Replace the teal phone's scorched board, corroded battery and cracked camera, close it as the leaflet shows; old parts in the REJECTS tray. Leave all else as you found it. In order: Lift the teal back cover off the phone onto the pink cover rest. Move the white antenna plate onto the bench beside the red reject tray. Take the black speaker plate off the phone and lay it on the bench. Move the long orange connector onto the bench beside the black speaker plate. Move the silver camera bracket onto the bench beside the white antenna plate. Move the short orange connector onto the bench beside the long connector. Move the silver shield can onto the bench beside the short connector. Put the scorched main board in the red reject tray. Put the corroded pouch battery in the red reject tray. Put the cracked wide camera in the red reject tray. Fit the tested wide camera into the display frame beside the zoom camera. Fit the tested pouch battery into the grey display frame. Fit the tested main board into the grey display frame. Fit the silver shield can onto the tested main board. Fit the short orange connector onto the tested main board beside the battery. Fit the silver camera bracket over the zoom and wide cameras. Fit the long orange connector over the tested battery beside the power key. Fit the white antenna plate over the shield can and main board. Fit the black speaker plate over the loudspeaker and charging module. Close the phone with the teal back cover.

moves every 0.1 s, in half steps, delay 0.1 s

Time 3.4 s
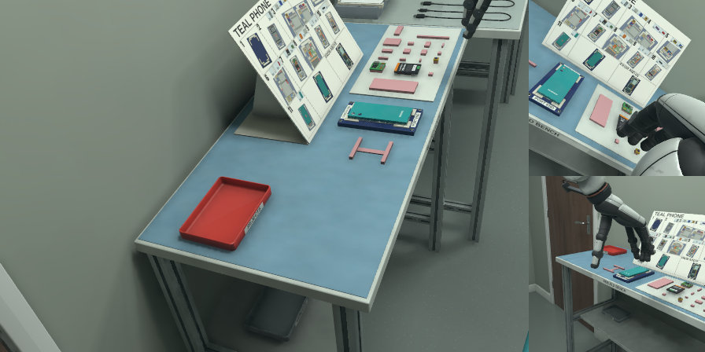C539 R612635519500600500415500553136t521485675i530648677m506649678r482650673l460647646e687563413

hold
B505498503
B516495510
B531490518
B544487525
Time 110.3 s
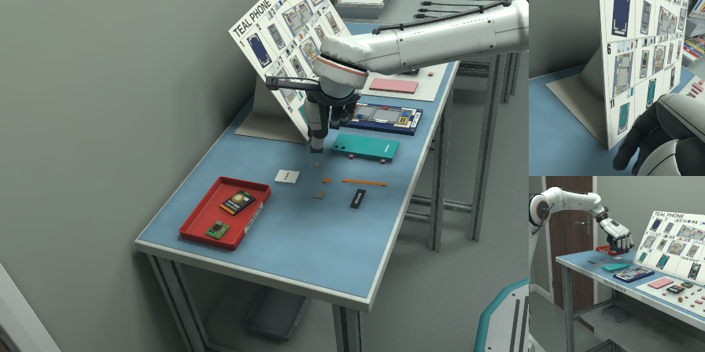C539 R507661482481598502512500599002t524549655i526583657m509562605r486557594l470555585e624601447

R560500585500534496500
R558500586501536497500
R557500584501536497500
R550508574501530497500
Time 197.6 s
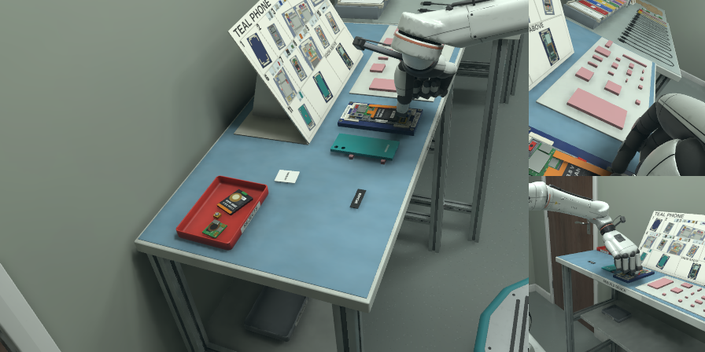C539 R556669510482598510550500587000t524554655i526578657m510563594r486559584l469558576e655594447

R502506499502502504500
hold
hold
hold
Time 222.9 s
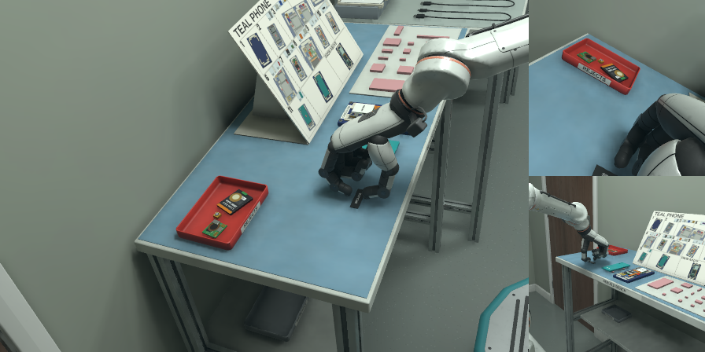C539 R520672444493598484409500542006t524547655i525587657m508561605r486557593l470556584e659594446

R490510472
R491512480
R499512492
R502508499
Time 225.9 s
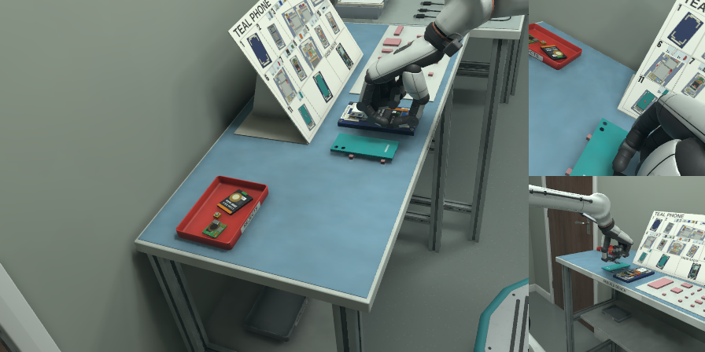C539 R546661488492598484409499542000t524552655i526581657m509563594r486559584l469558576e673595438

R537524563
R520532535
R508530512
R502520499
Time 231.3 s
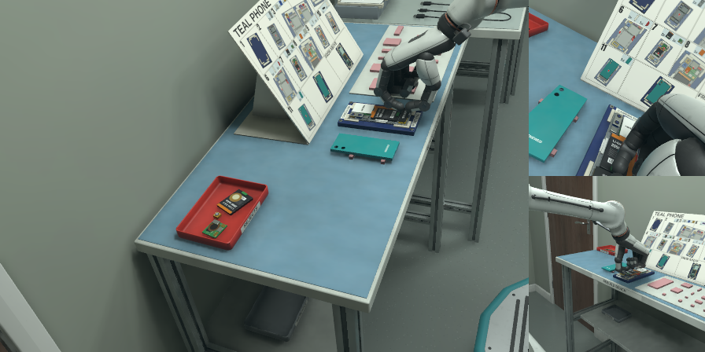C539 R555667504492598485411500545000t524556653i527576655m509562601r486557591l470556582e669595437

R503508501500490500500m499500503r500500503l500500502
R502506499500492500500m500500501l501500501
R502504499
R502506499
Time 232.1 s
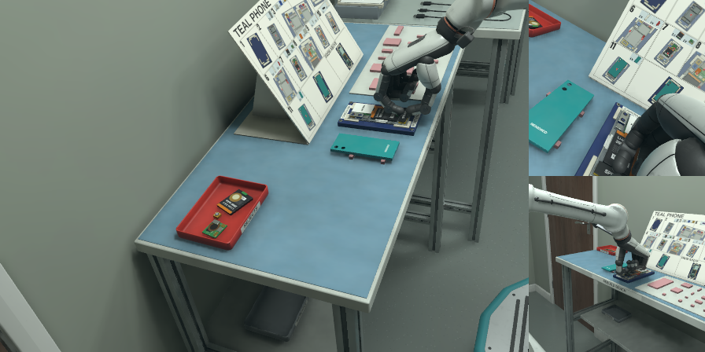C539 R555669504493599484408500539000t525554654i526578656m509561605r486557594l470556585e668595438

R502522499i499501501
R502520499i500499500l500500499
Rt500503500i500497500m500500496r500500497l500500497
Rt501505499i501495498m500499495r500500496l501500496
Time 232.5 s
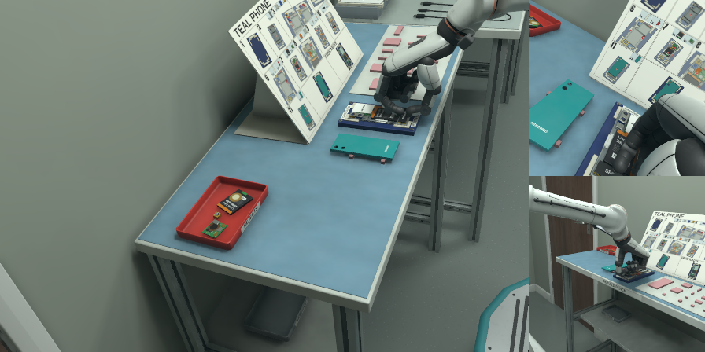C539 R555670504493599485408499539000t525554653i526578655m509562605r486557593l470556584e668595438

Ri501496499m500500497
R502510499t500499502i500500501m500500499
R502494499t496487507i497513506m500500502r500500501l500500501
R498474496498504501500t497475509i495526509m499500503r500500503l500500503
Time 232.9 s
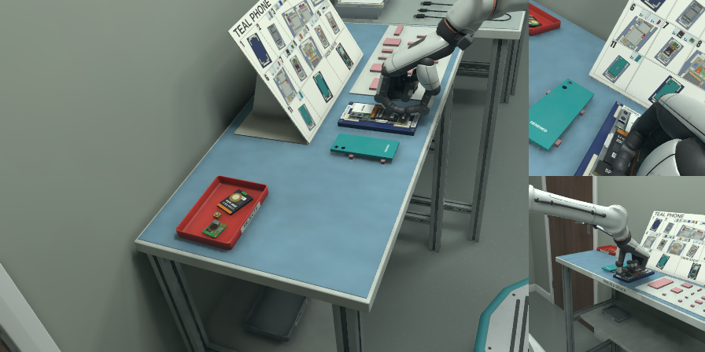C539 R555669504493599484408500539000t525555653i526578656m509561602r486557590l470556581e668595438

R495452494500510500500t497475508i495527508
R489454490500520500500t497481505i497518504m500501503r500500503l500500503
R483478486500530500500t498491502i499507501
R480498485500536500500l500500501
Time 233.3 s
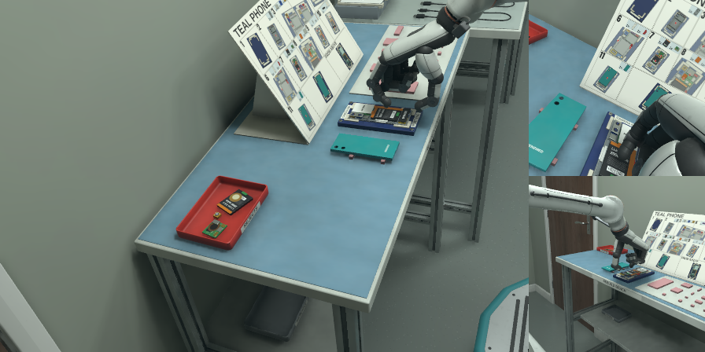C539 R553662502491598485415500552034t520528662i522605663m509562605r486557594l470555585e671595437

R479500483502536499500
R479500483502536499500t500501500
R478500481500536500500t501500500
R478500481500536500500
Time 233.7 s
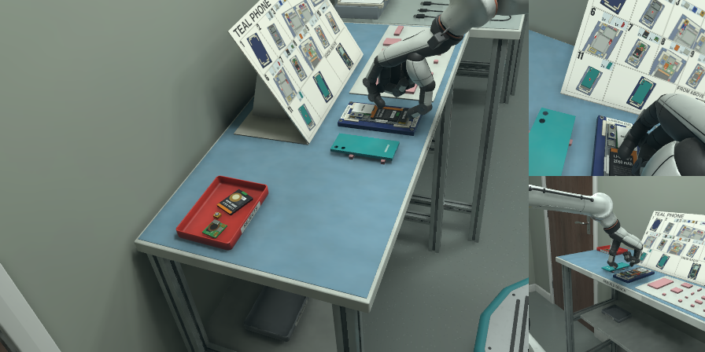C539 R548662499487598488433500574035t520528662i522605663m509562606r486557594l470555585e674595439

R479498483502536499500t501500500
R477498484502538499500
R477500484500536500500
R478502481500536500500
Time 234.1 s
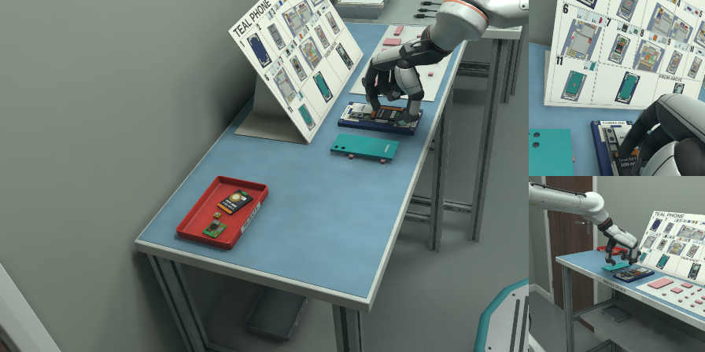C539 R543662495484598493456500590035t521528662i522605663m509562606r486557594l470555585e671595443

R478500481500536500500
R479500483500536500500
R477500484499536498500
R477502482499536498500
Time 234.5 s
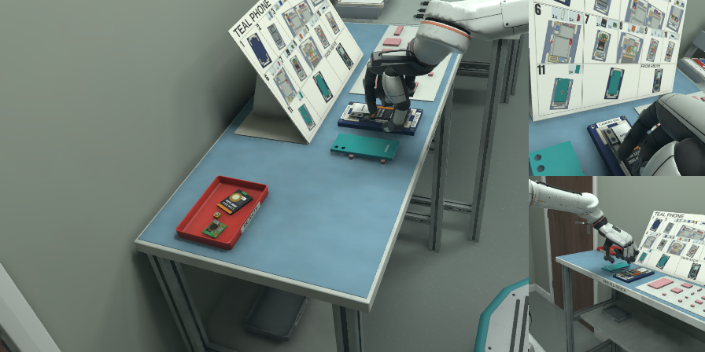C539 R538662492482598498483499599035t521528662i522605663m509562606r486557594l470555585e662594446

R478502481499536498500
R479502483499536498500
R479502483499536498500
R479502483497536499500
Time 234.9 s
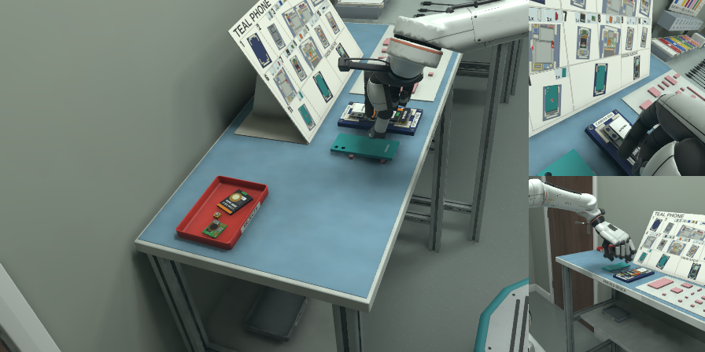C539 R533662488482598503512499599035t521528662i522605663m509562606r486557594l470555585e649594447

R478502481497536499500
R480502485499534498500
R483504486499530498500
R487510490497522499500
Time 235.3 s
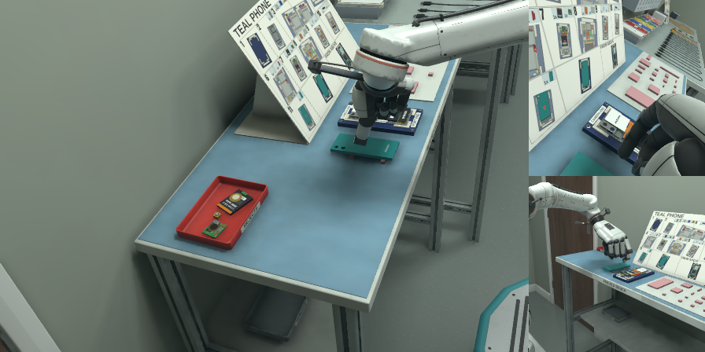C539 R528662485483598507537499593035t521528662i522605663m509562606r486557594l470555585e635597447

R493520494497512499500
R499518498
R502508499500502500500
hold
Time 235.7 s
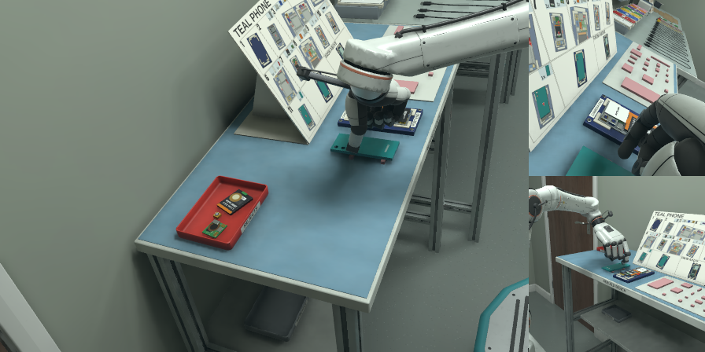C539 R527665484484598508543499591035t521528662i522605663m509562606r486557594l470555585e631598446

hold
R503500501
R503510503
R503520503498500501500
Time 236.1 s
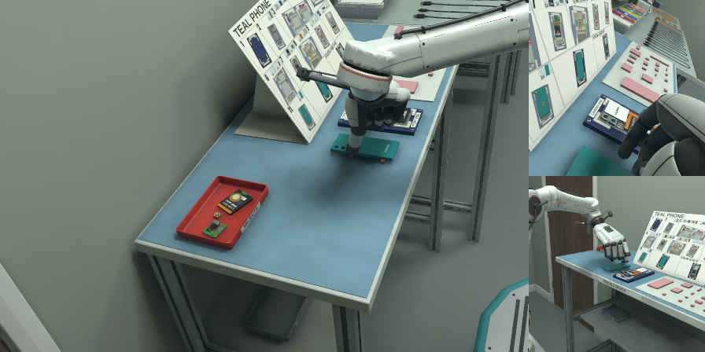C539 R527666484484598508543500590035t521528662i522605663m509562606r486557594l470555585e631598446

R503524501498502501500
R503518501
R503510501
hold
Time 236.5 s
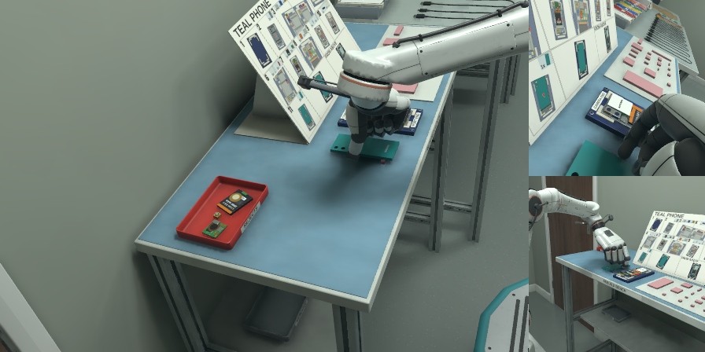C539 R527670484484598507543500590035t521528662i522605663m509562606r486557594l470555585e630599447

R503500501
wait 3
Ri500499500
hold
hold
Rt500503499i500497499m500500499r500500499l500500499
R503500501t501507498i501494498m500500495r500500496l501500496
Rt501510498i501491498
Rt501507499i501494499m500500495r500500496l501501496
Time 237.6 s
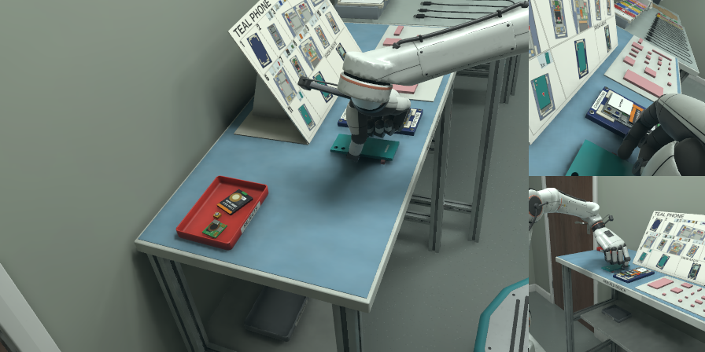C539 R527671484484598507543500590032t522530661i522603662m509562602r486557591l470556582e631598447

Rt500503500i500497500m500500495r500500496l501501496
Rr500501496l500501497
R503502501i500498500m500500497l500501498
Rr499502498
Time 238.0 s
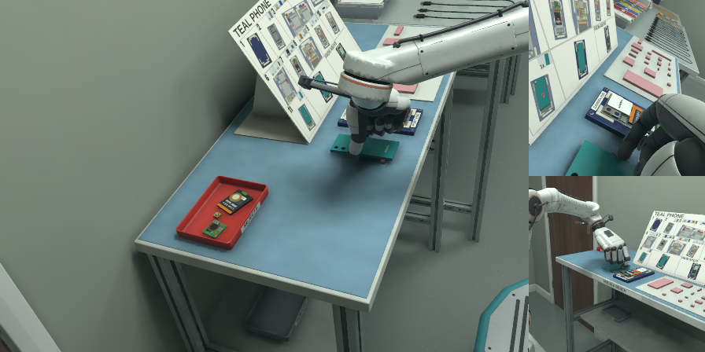C539 R527670484484598507543500590031t522530662i522602663m509562596r486558586l470557578e631598447

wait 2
R503500501
R503498501
R503498501t500504498i500498499
hold
R501496502
Ri500498499
hold
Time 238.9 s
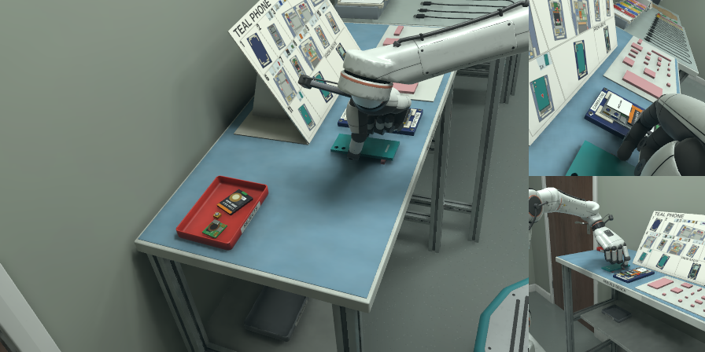C539 R527670484484598507543500590029t522532660i522602662m509562596r486558585l470557578e631598447

Rt501503499i501496498m500500499r500501499l500500499
Rt501504498m500500498r500501498l500500498
Rt501505498i501495498m500501497r500501497l500501498
Rt500506498m500501497l501501498
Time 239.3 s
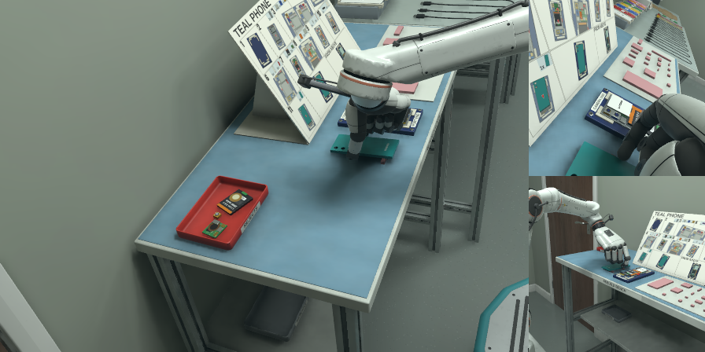C539 R527670484484598507543500590030t523531660i523602661m509562595r486559584l469558576e631598447

Rt500507498i501494498m500501497r500501497l501501498
Ri501493498m500501497l500501498
Rm500501497r499501497l500501498
R503496501r499501498
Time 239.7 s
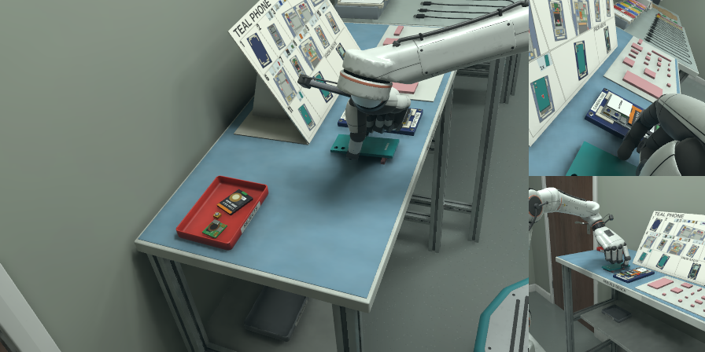C539 R527670484484598507543500590030t522531659i523602661m509564591r486560581l469559574e631598447

R503484501
R504472505
R513466525
R525466550
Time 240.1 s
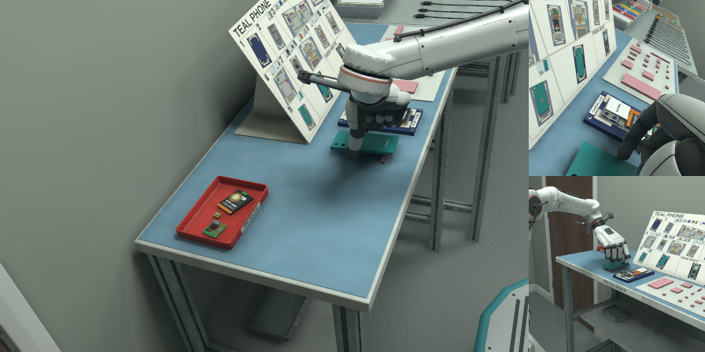C539 R528666485484598507543500590031t522531659i523602661m509564590r485561580l469559573e632598447

R538478575500498500500
R544492590
R543498588
R539500577
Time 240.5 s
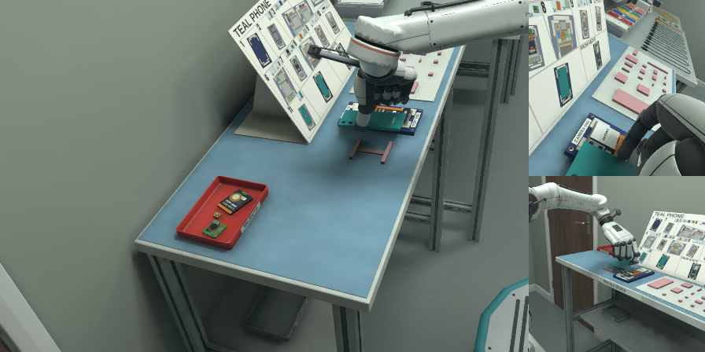C539 R536662502484598507542501591031t522531659i523602661m509564590r485561580l469559573e639596450

R526508550
R513516525
R506512508
hold
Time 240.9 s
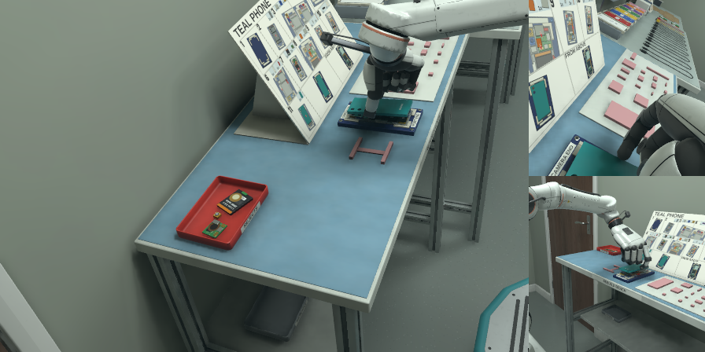C539 R540665511484598507542501591031t522531659i523602661m509564590r485561580l469559573e641596451

hold
hold
R502504499500502500500
R502508499500504500500
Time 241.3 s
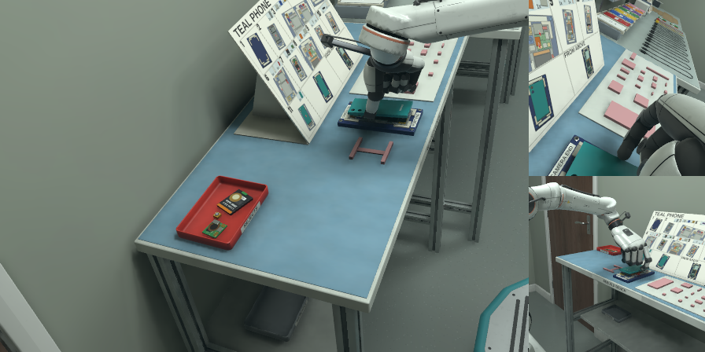C539 R540665511484598507543500590031t522531659i523602661m509564590r485561580l469559573e641596451

R502510499500504500500
R502512499
R503510501
R501508502
